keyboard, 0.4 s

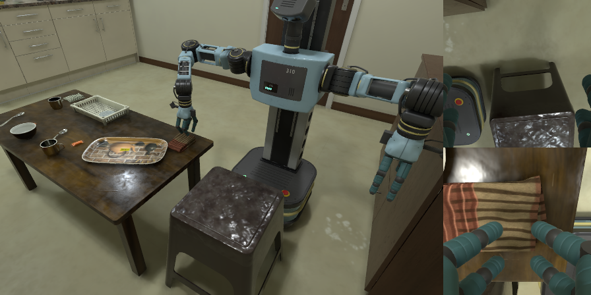R -158 638 1054, 0 100 0, 53 0 85, 24, tips 19 -20 131, 19 20 131, -19 20 131, -19 -20 131. L 427 427 483, 0 100 0, -61 0 -79, 112, tips 19 66 131, 19 -66 131, -19 -66 131, -19 66 131. Camera 705, 1 57 82, 100 -1 0

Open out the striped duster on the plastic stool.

R> a1 f28 s1 x1
